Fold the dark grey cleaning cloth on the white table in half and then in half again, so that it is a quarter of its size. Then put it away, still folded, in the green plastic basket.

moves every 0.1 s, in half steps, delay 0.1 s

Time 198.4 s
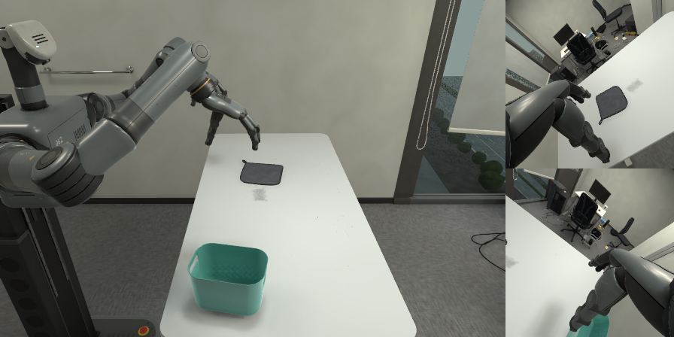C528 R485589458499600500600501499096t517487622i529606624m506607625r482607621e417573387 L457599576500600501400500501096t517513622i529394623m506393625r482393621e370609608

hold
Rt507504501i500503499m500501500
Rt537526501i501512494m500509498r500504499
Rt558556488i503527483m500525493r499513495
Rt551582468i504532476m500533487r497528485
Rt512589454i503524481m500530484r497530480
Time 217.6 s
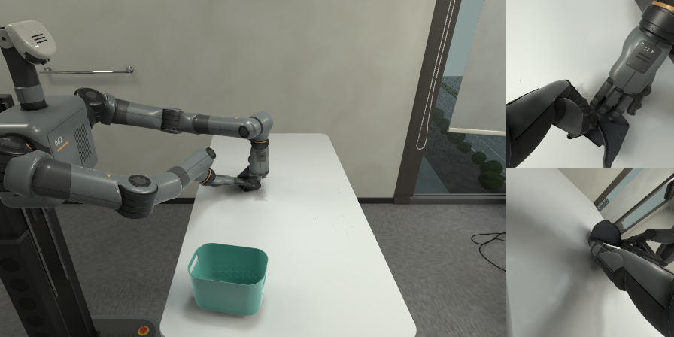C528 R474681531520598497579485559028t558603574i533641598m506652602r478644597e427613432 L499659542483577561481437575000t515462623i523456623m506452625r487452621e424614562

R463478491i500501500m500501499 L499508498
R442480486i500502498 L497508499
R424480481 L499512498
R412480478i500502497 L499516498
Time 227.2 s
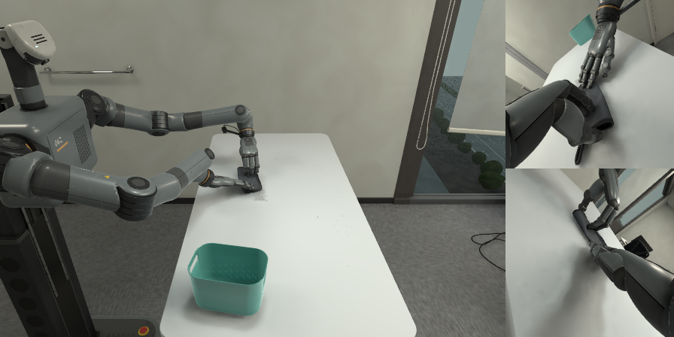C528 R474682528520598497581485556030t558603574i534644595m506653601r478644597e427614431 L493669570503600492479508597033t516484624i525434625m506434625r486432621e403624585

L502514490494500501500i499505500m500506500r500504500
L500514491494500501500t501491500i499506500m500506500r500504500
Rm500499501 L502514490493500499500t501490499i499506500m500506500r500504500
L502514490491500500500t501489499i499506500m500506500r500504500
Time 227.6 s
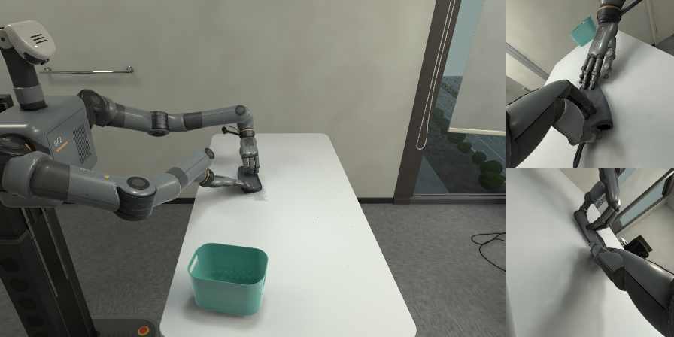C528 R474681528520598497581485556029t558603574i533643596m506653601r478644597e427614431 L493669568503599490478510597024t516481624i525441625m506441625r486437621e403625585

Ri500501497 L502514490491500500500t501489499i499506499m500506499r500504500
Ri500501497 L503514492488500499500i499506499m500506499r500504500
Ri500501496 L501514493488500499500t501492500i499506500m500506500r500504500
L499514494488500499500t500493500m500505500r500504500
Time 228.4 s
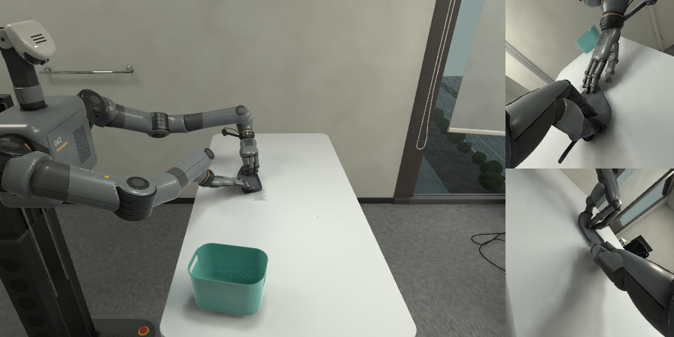C528 R473681528520598497581485556029t558603574i533644594m506653601r478644597e427614431 L493669566505598481479519596003t516471624i524451624m506451626r487447621e404625584

Ri500498504 L501512497501500502500t504470489i499515493m500509495
Ri500500501 L502496495513500505500t505462484i498520490m500512494
Rm500499502 L501476493528500507500e498482514
Ri500499501 L503460483537500507500t505467485m500510494
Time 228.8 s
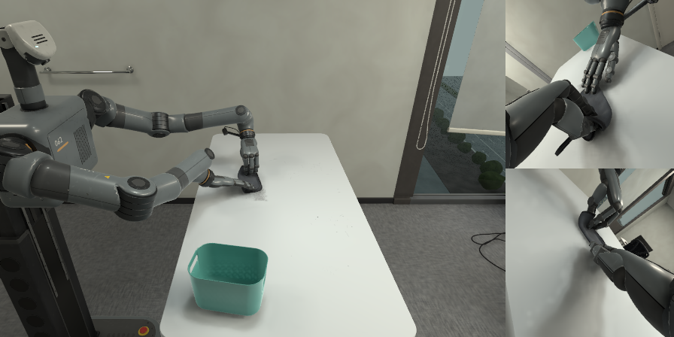C528 R474682528520598497581485556029t558603574i533644595m506654601r478644597e427614431 L494667566502600492479508597000t516465623i524451624m506453625r487452621e404624585

R499502498 L505458478539500508500t505467485
Ri500498502m500499501 L504472485525500506500
Rm500498502
hold
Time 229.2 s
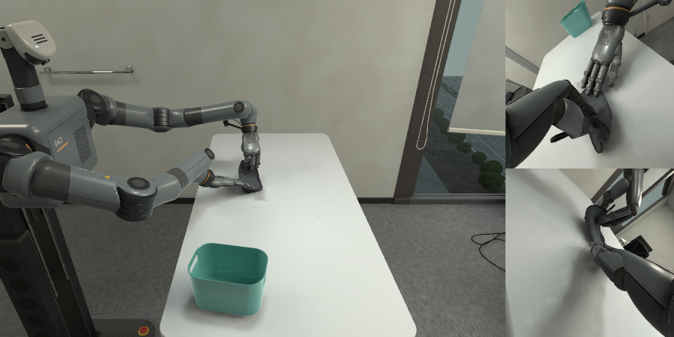C528 R474682528520598497581485556029t558603574i533643596m506653601r478644597e427614431 L494661563498599510479489597000t516464623i524451624m506452625r487453621e406620585

Ri500498502 L501502502500500500500
hold
Ri500498502
hold
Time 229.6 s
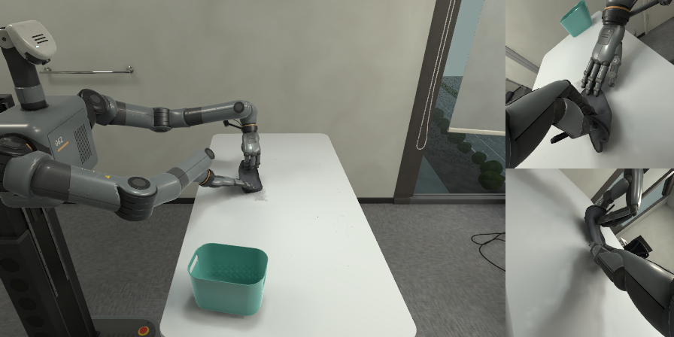C528 R474681528520598497581485556029t558603574i533643596m506653601r478644597e427614431 L494661563498599511479489597000t516464623i524451624m506452625r487453621e406620585

Rm500498501 L500500500
Ri500498503
hold
hold
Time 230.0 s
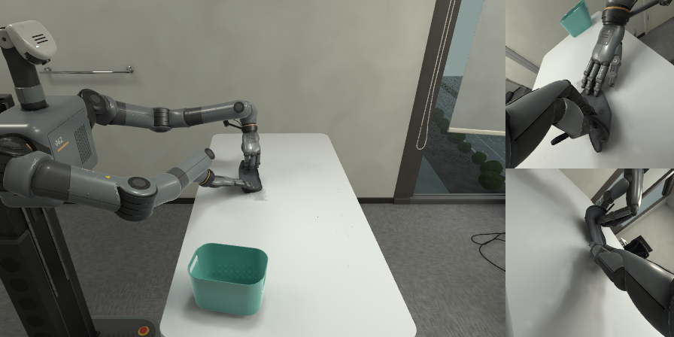C528 R474681528520598497581485556028t558603574i533643596m506652601r478644597e427614431 L494661564498599510479489597000t516464623i524451624m506452625r487453621e406620585

hold
Rm500499502 L499516507489500496500t505468485
L496530515478500495500t504479491i499508496m500501497r499492501
L495532518476500496500t502501498i501488501m500486500r499484502
L497526517480500496500t501518501i502474501m500476501r498476501
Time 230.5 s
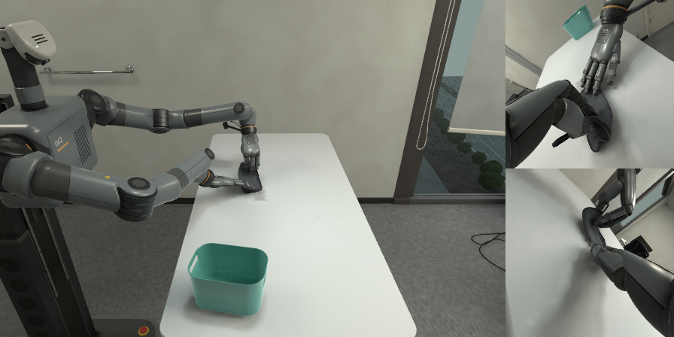C528 R474681528520598497581485556029t558603574i533643596m506653601r478644597e427614431 L494665565501600500479500598000t516463623i524450625m506451624r487449621e404623585

L497516517t501524501i503473499m500473500
L496506520497500499500t500520501i502481499m500482499r499490499
L495502522t500508500m500492499r499492499
L495500522i500498500m500498500
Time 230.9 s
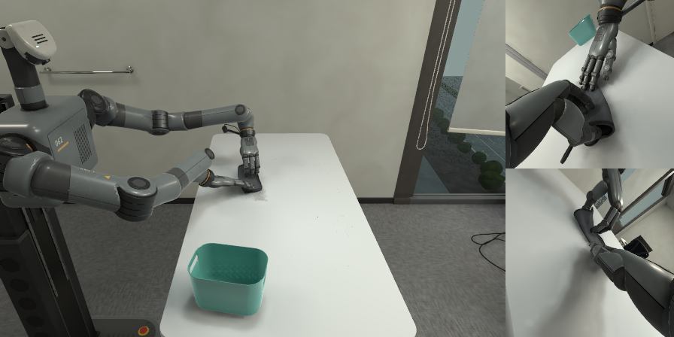C528 R474681528520598497581485556029t558603574i533643597m506653602r478644597e427614431 L493668569502600493479507597044t517484623i526423624m506423624r485428622e403623586

L495496522
L494492520t500499500
L488484512
Rm500499501 L482476504
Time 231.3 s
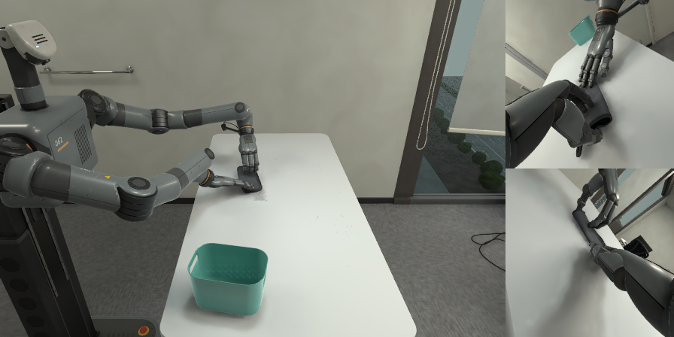C528 R474681528520598497581485556029t558603574i533643596m506653602r478644597e427614431 L491667573502600493479507597045t517484623i526422624m506423624r485423621e401622588

L476476496498500501500
L472480491496500500500
L473486491
L481492493
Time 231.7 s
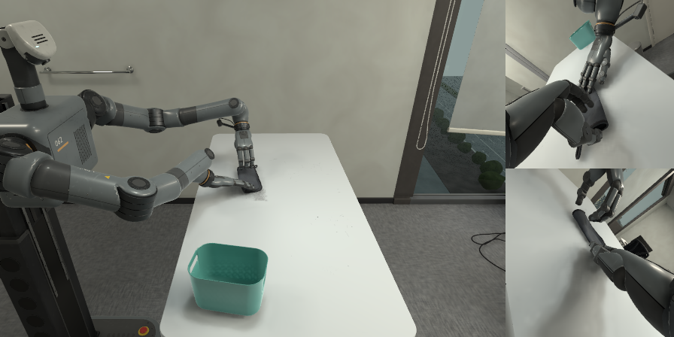C528 R474681528520598497581485556029t558603574i533643596m506653601r478644597e427614431 L486662572503600492479508597045t517484623i526422624m506423624r485423621e395623592

L491498495
hold
hold
hold
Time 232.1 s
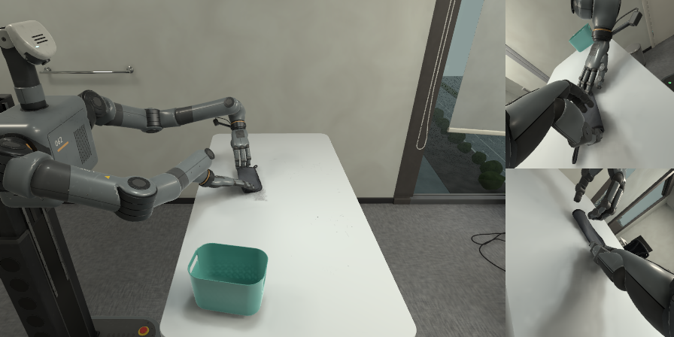C528 R474681528520598497581485556029t558603574i533643596m506653601r478644597e427614431 L484661572502600492479509597045t517484623i526422624m506423624r485423621e394624592

hold
hold
Ri500497502 L503500501
hold
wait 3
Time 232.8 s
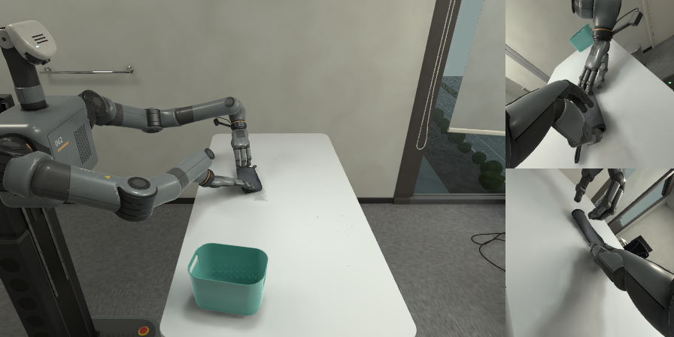C528 R474681528520598497581485556028t558603574i533642596m506653601r478644597e427614431 L484661572502600492479509597045t517484623i526422624m506423624r485423621e394624592

L501514497
Ri500498503 L501528497
L501536497498498501500
L503538496
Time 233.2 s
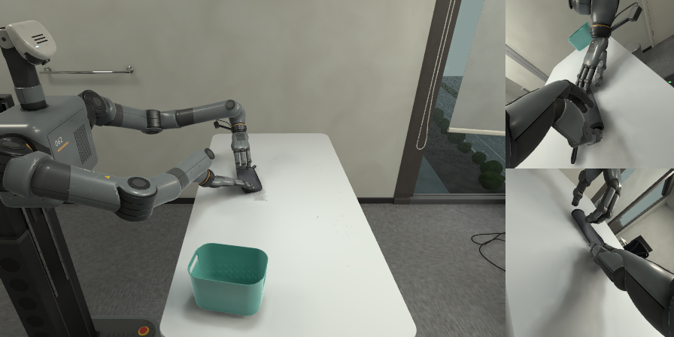C528 R474681528520598497581485556028t558603574i533642596m506653601r478644597e427614431 L484666571502600491478509597045t517484623i526422624m506423624r485423621e394625591

L501530497
Ri500498502 L502520499
hold
Rm500500501 L502512499
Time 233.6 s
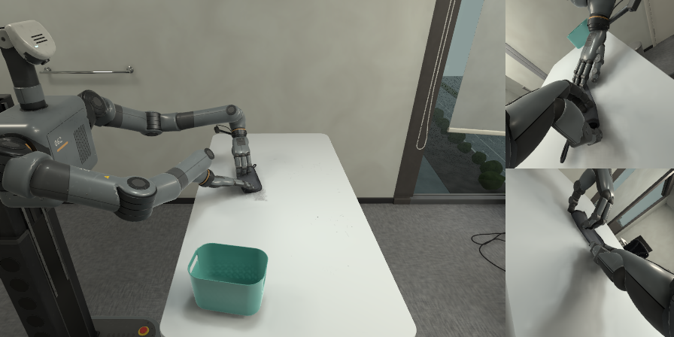C528 R473681528520598497581485556028t558603574i533642597m506653602r478644597e427614431 L485670571502600492478509597044t517483623i526422624m506423624r485423621e395626590

Ri500499502
hold
L500512500
hold
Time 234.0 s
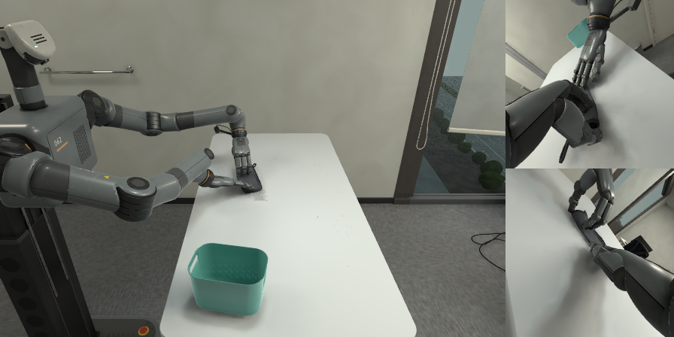C528 R473681528520598497581485556029t558603574i533643597m506653601r478644597e427614431 L485670571502600492478508597045t517484623i526422624m506423624r485423621e395626590

Lt500498500i500502500m500502500r500503500
L502512499t500495500i500504500m500505500r500505500
Rm500499500 L502512495i500504500r500505500
L503512492496500500500i500504500m500505500r500505500
Rm500500499 L503512492i500504500m500504500r500505500
